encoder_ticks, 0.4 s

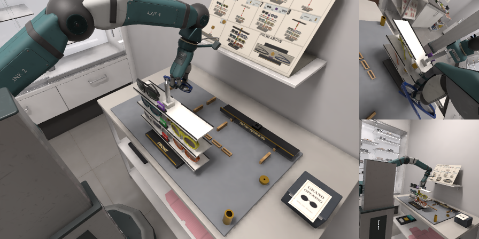R joints 98 55 53 97 159, -27 -578 242, 19 -20 -96, -15 96 -23, 3, tips 15 36 124, 21 53 125, 4 55 124. Torso joints 719. Base. Camera -515 -158 712, 54 -44 -71, -66 -75 -3
3168,2676,2650,3150,3852,3,15,36,124,21,53,125,4,55,124,719,0,0,2048

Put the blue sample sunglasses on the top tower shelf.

3170,2656,2639,3223,3865,0,16,42,122,21,49,123,4,53,123,719,0,0,2048
